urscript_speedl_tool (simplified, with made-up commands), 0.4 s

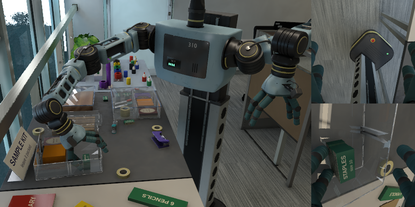R -196 604 853, 55 83 14, 79 -56 23, 87, tips 19 -52 131, 19 51 131, -19 52 131, -19 -52 131. L 350 388 757, 0 100 0, -99 0 -12, 112, tips 19 66 131, 19 -66 131, -19 -66 131, -19 66 131. Base. Camera 1451, 2 42 91, 100 -4 0

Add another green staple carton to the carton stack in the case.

right: speedl(in_tool([-0.003, 0.027, 0.019, -0.01, 0.00, 0.00]), a=5)
right: rq_move(55)
right: set_thumb([0.000, 0.000, 0.002])
right: set_index([0.000, 0.000, 0.000])
right: set_middle([0.000, 0.000, 0.000])
right: set_ring([0.000, 0.000, 0.000])
left: speedl(in_tool([0.000, 0.000, 0.000, 0.00, 0.00, 0.00]), a=5)
left: rq_move(0)
left: set_thumb([0.000, 0.000, 0.000])
left: set_index([0.000, 0.000, 0.000])
left: set_middle([0.000, 0.000, 0.000])
left: set_ring([0.000, 0.000, 0.000])
set_base([0.000, 0.000, 0.000])
